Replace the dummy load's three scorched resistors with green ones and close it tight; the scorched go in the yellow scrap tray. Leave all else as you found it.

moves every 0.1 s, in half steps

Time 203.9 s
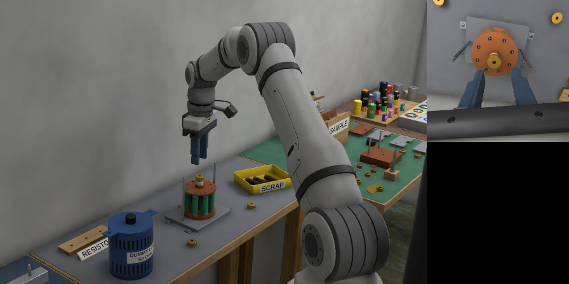C523 R493665613500600500464500407035e524572533

R476418453500410500500
R463448436500400500500
R455480423500398498500
R452502416498398498500
R450508414498398500500
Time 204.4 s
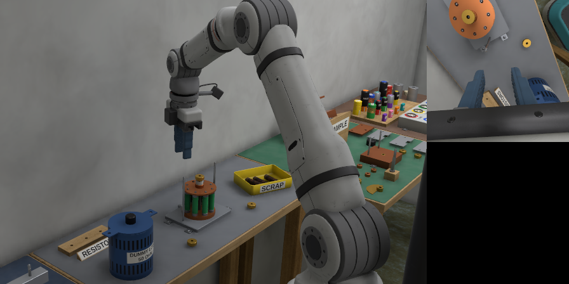C523 R481657594500600500555500416035e521559520

R450510414500398500500
R450510412500396500500
R450512412498396500500
R450512414498398500500
R450512414500398500500
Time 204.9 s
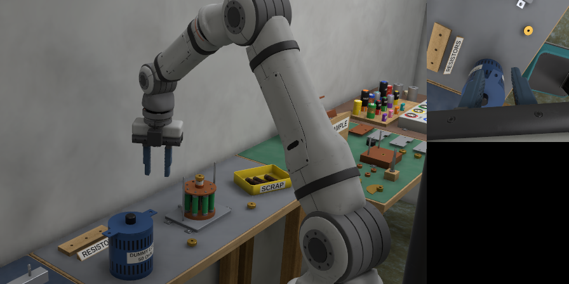C523 R467660570500600500600500498035e516552507

R450512412500398500500
R452514416500400500500
R458520425498406500500
R466526442498422498500
R479534466500448500500
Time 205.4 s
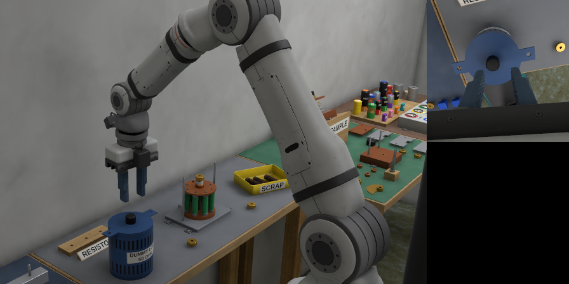C523 R457665551500600500572500570035e510550499

R492530485500472500500
R499514496
R500502498
hold
hold
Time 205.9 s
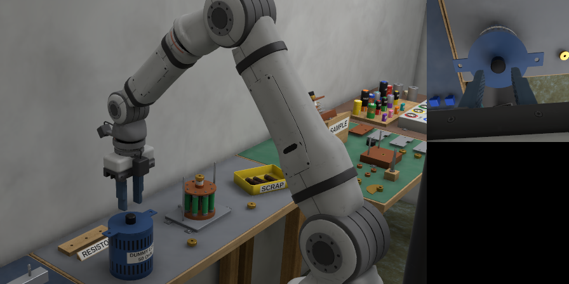C523 R456669549500600500563500578035e508551499

R500522500500500500497
R498542498500502500500
R498546498
R500538500
R502520500
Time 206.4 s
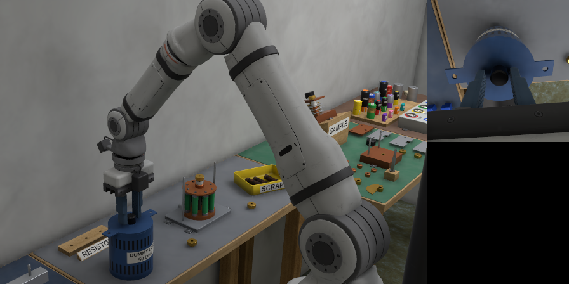C523 R455677549501600500563500577032e505555502

hold
hold
R500500500500500500468
R500500500
hold
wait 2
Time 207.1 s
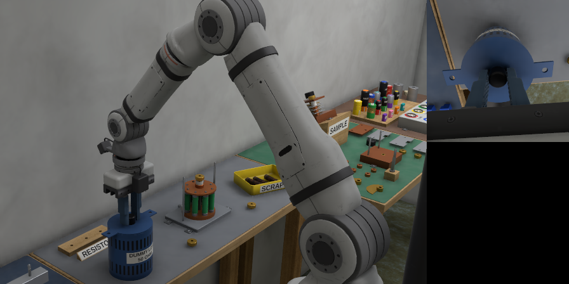C523 R455678549500600500563500577023e505555502

hold
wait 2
R500480500
R500458500
R502430502
R505412507
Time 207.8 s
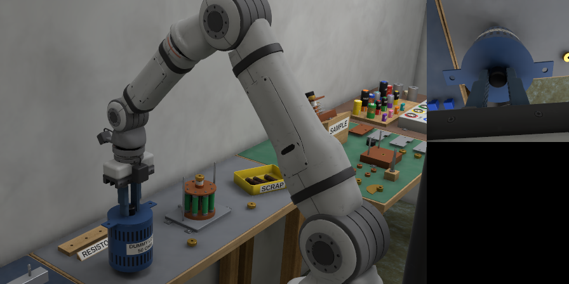C523 R455670549500600500563500578023e508552499

R518416530
R531430554
R542440573
R547446582
R550448584
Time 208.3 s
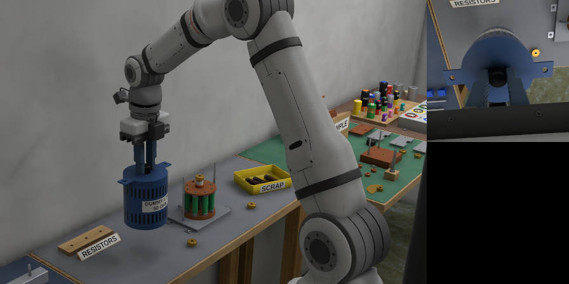C523 R464651564500600500563500578023e516548501

R550448584
R550448584
R550450584
R550450584
R550448584
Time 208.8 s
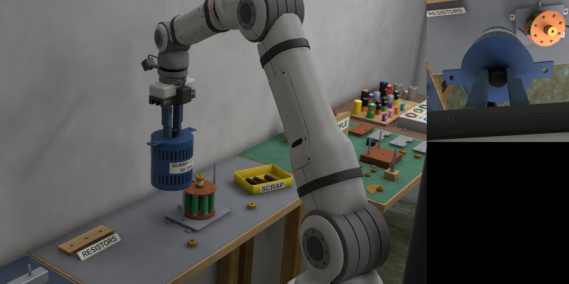C523 R478638587500600499563500578023e522551510

R548448584500498500500
R547448582
R545452579
R542460571
R534486556
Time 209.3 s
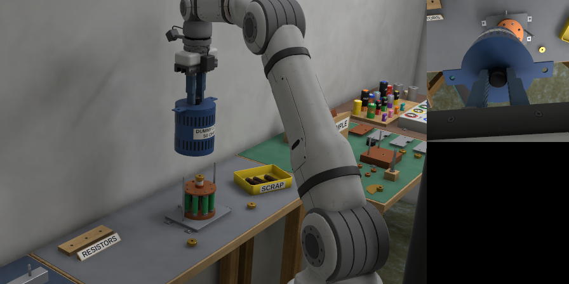C523 R490625609500600499562501578023e526561523

R523518539
R511556521
R503584508
R500594500
R500590498
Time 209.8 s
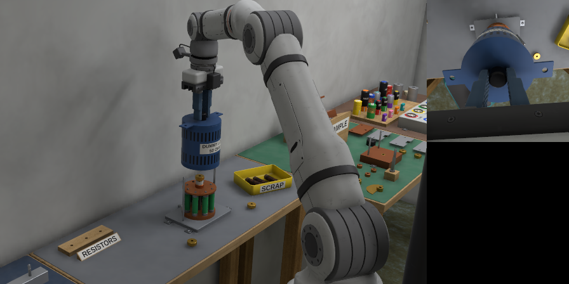C523 R494641615500600500562500578023e526566529

R500570498
R500546500
R500522500
hold
hold
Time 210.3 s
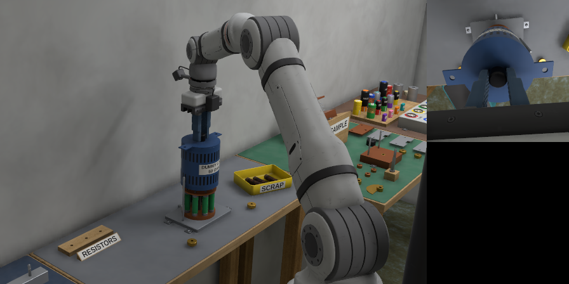C523 R494653615500600499562500578023e525569531

R502496498
hold
R500500500
R500512500
R502524502
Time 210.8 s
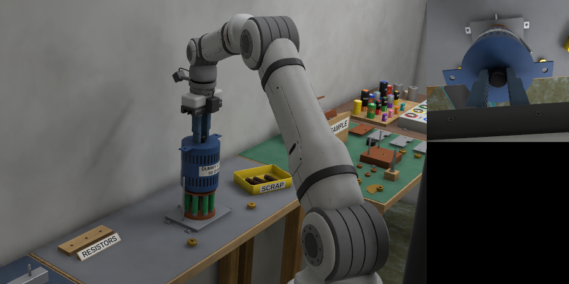C523 R494654615500600500562500578023e525569531

R502536502
R502546500
R500554500
R500558500
R500550500
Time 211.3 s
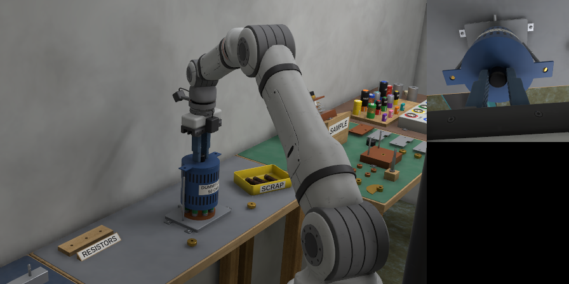C523 R494669615500600499562500578023e524573534

R500538498
R500528498
R500522498
hold
R500500500
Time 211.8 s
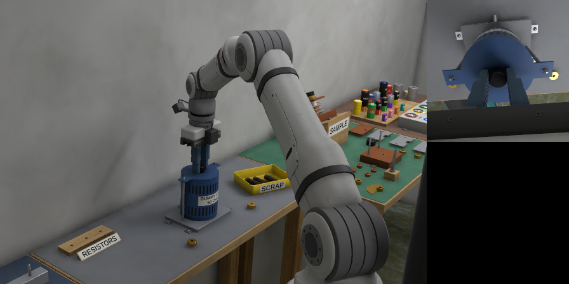C523 R494676615500600499562500578023e523576536

hold
R502498500
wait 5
R502498500500500500512
hold
hold
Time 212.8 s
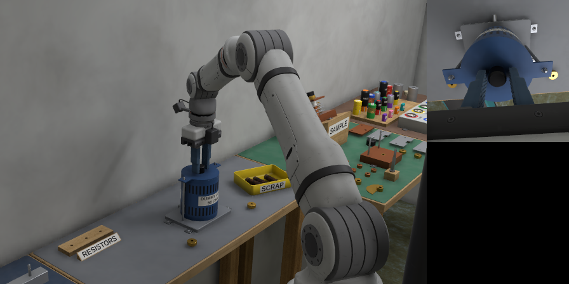C523 R494675615500600500563500578034e523576536

hold
R500490500
R500470498
R502446500
R504430499
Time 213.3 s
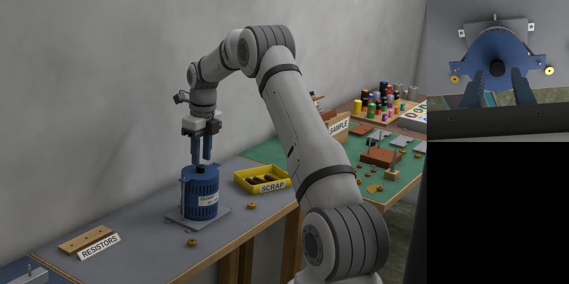C523 R494667615500600500563500578035e524574534

R515440506
R534472512
R551512519
R566548524
R572570527
